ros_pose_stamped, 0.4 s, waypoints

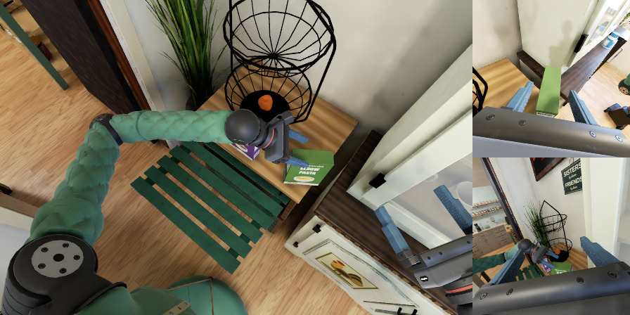R 573 -175 1255, 53 84 -7, 84 -53 -2, 110. L 674 54 1007, 48 -69 -54, -82 -57 0, 69. Camera 278 -24 1731, 33 27 -91, 63 -78 0
right_pose: {position: {x: 0.5733, y: -0.1752, z: 1.2553}, orientation: {x: -0.644, y: -0.348, z: -0.594, w: 0.334}}
right_gripper: {position: 0.1100}
left_pose: {position: {x: 0.6735, y: 0.0537, z: 1.0069}, orientation: {x: 0.779, y: -0.406, z: 0.424, w: 0.222}}
left_gripper: {position: 0.0694}

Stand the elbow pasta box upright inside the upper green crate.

right_pose: {position: {x: 0.5733, y: -0.1751, z: 1.2554}, orientation: {x: -0.644, y: -0.348, z: -0.594, w: 0.334}}
left_pose: {position: {x: 0.6777, y: 0.0498, z: 0.9692}, orientation: {x: 0.780, y: -0.403, z: 0.425, w: 0.220}}
left_gripper: {position: 0.0664}
